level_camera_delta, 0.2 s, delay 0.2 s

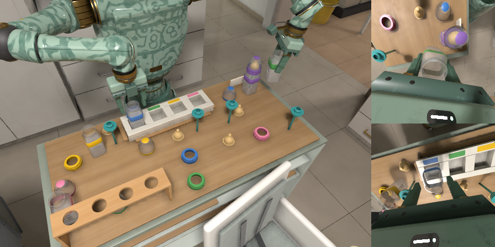R -176 592 592, 0 100 0, 89 0 45, 66. L 325 549 755, -17 98 -2, -3 1 100, 50. Base. Camera 725, 0 76 65, 100 0 0

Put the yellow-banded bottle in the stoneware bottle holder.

R464462473511545503503 L473408492501508500494 B500500500
